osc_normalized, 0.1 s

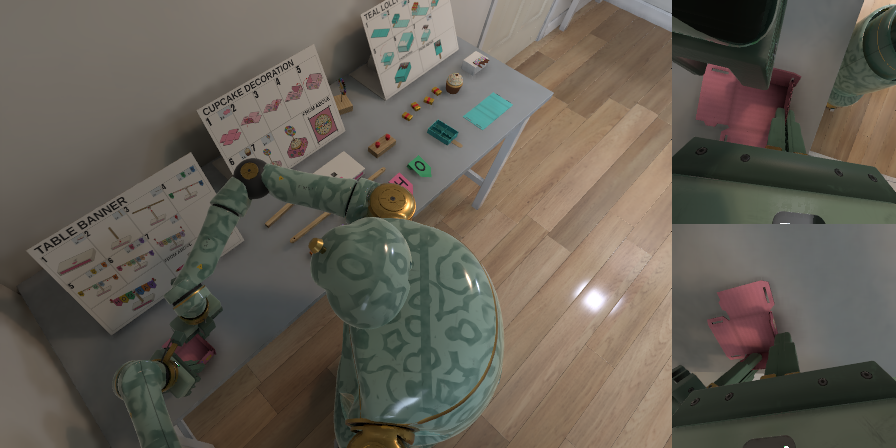R 531 -14 48, 7 11 -99, -56 -82 -13, 0. L 533 63 27, -23 -35 -91, -83 56 -1, 1. Base. Camera 179 264 1096, 4 -51 -86, -100 -9 0

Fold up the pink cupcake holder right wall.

[0.007, 0.021, -0.006, 0.000, 0.000, 0.000, 1.00, 0.000, 0.000, 0.000, 0.000, 0.000, 0.000, 1.00, 0.000, 0.000, 0.000]
